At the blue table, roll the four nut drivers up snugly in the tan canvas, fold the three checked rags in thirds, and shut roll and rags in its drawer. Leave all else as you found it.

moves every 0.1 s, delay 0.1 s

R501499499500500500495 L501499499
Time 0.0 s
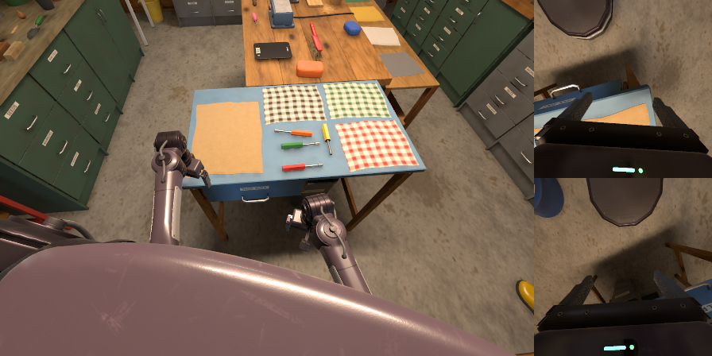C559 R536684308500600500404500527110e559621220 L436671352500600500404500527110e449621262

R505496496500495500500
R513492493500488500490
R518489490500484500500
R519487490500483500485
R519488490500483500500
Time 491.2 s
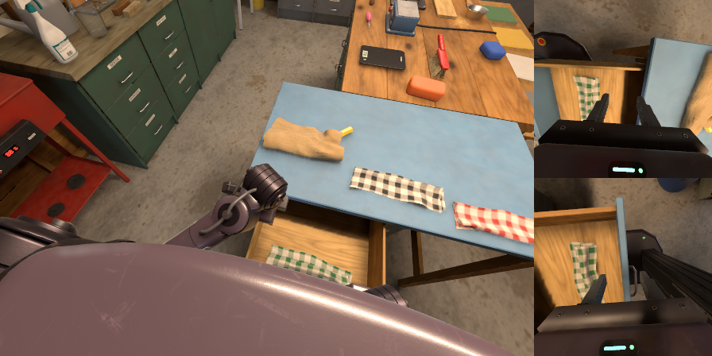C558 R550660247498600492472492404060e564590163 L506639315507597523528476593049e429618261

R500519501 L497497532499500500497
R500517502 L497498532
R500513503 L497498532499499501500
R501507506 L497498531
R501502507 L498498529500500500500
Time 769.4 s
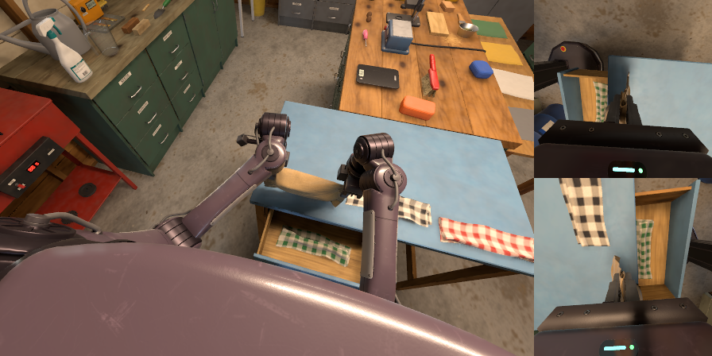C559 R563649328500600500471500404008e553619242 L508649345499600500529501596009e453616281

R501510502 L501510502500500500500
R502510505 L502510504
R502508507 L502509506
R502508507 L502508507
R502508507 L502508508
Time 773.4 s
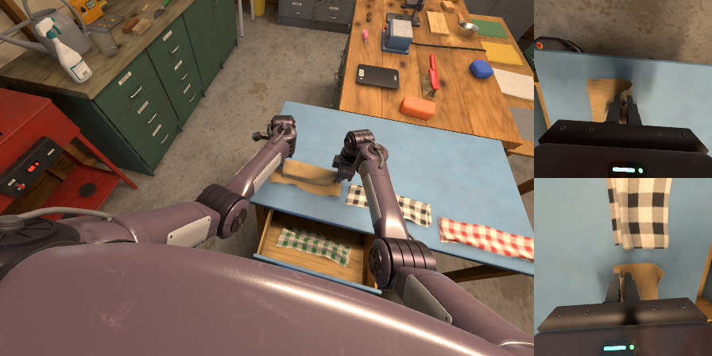C559 R572677357499600499472499404008e565606268 L516677373500600499528501596009e479602294

R499503500 L499503500
R499503500 L499502500
R500502500 L499503500
R500502500 L499503500
hold
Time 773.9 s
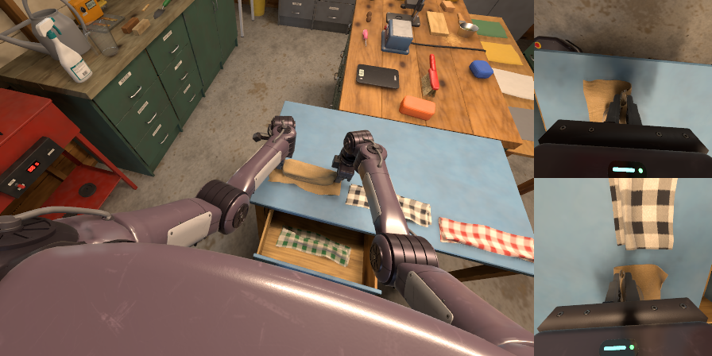C559 R572679358499600499472499404008e566604270 L516679374500600499528501596009e480601296

L499501498
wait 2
R500499499 L499499499
hold
L499499498
hold
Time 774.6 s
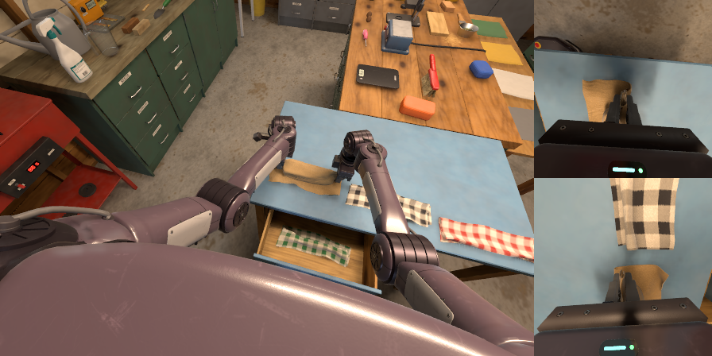C559 R572679358499600500472499404008e566604270 L516679374500600499528501596009e480600296

R499499498
hold
R500498499 L499498498
R500498499
hold
hold
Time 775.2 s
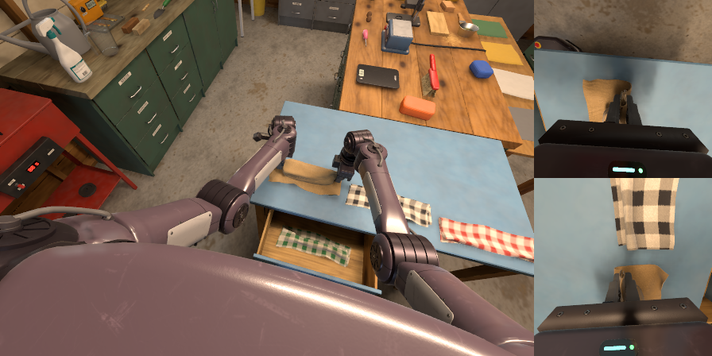C559 R572679358499600499472499404008e566604270 L516679374500600499528501596009e480600296

R499499498500500500510 L499499498500500500510
R499499498500500500508 L499499498500500500506
hold
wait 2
L499499499
R500499499500500500510 L499499499500500500510
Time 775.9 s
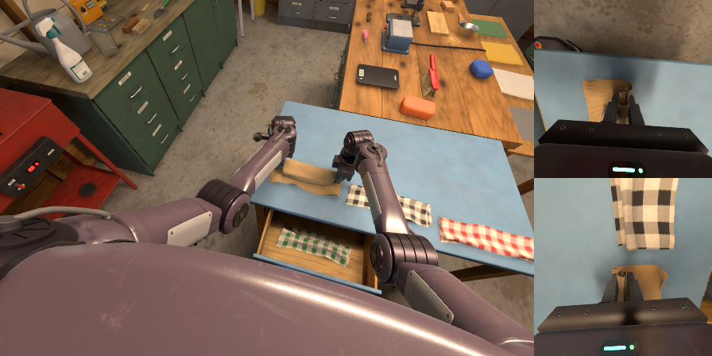C559 R572679358499600499472499404016e566604270 L516679374500600499528501596016e480600296

hold
hold
R499499498
hold
hold
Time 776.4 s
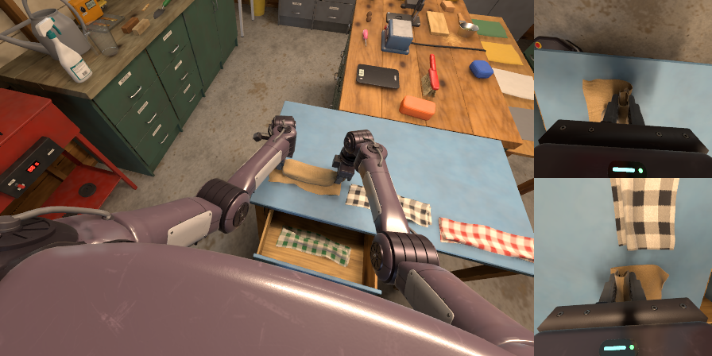C559 R572679358499600499472499404026e566604270 L516679374500600499528501596015e480600296

hold
hold
R499499498501500500514 L499499498500500500514
hold
R500499499500500500514 L499498498501500500515
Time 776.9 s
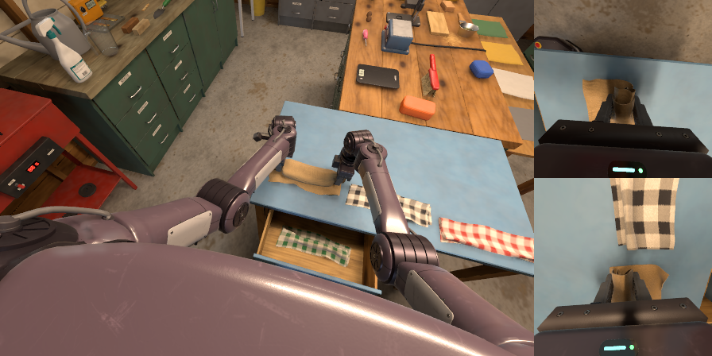C559 R572679358499600500472499404040e566604270 L516679374500600499528501596039e480600296

R500498499
R499498499500500500515 L499499498500500500514
R499499498
R500499498500500500514 L499499498500500500514
R500499498
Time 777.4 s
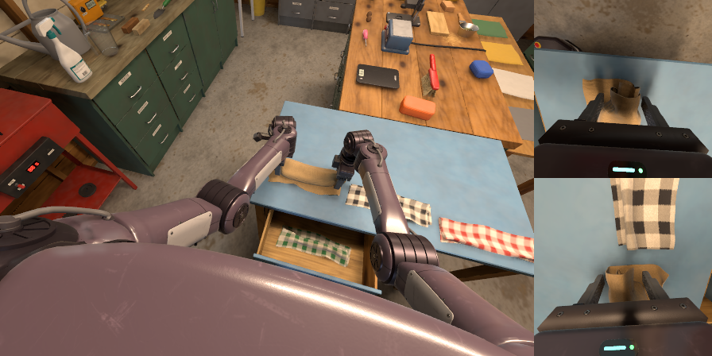C559 R572679358499600500472499404069e566604270 L516679374500600500528501596067e480600296

R499499498500500500514 L498499498500500500515
R499498499
R499498499500500500515 L499499499500500500515
hold
L499498498
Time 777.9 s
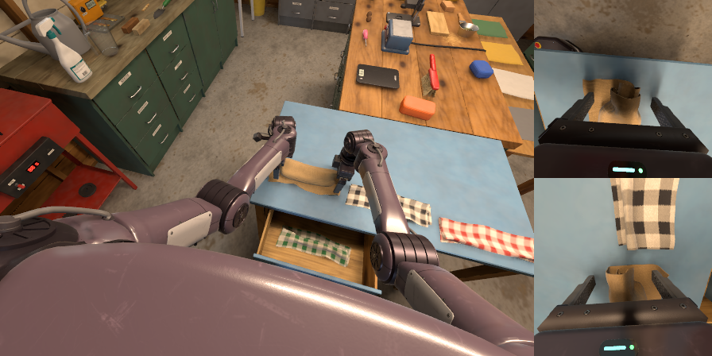C559 R572679358499600499472499404103e566604270 L516679374500600499528501596103e480600296

R500499498
hold
hold
hold
hold
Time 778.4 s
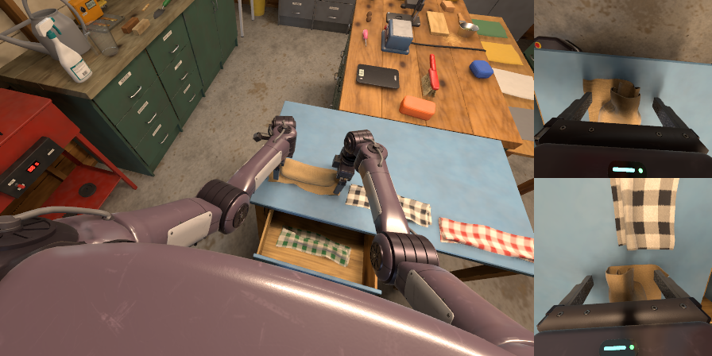C559 R572679358499600499472499404110e566604270 L516679374500600499528501596110e480600296

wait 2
R499498498 L499498499
R499493498501500499500 L498493499
R499488498 L498488498
R499485498 L498485498501500500500
R498484498500499500490 L498484498501499500490
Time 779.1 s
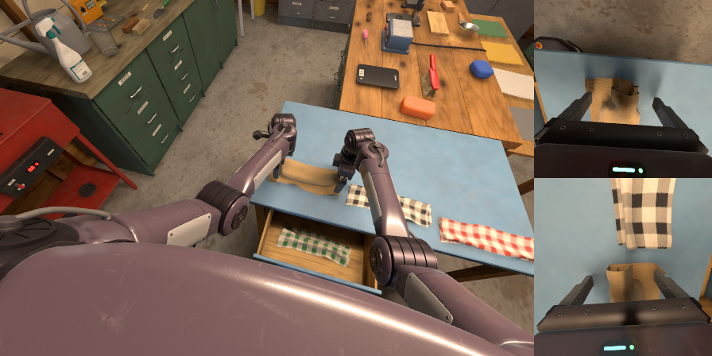C559 R572675358500600500472500404110e565605269 L516676374500600500528500596110e479601295

R498483498 L498483499
R498483499500500499468 L499484499500500500468
R497485500 L501485498
R495487501500500500460 L504487498500500500460
R492489503500500500460 L507489498500500500471
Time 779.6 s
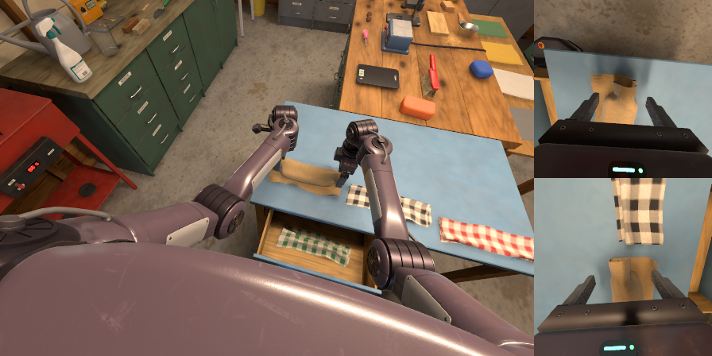C559 R571667358501600500473500404095e564606268 L517667374500600500527500596077e477603294

R490491504500500500460 L509491498500500500464
R489493504500500500461 L510493498
R489494503 L510494498
R493496501
L501498499e496501502
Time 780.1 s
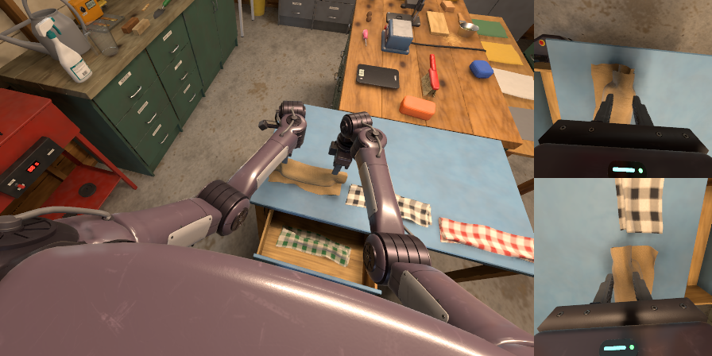C559 R565663361501600500473500404034e562604270 L522664374500600500527500596034e480601295

Le492503501
hold
Le495500503
hold
R500499499 Le496498505
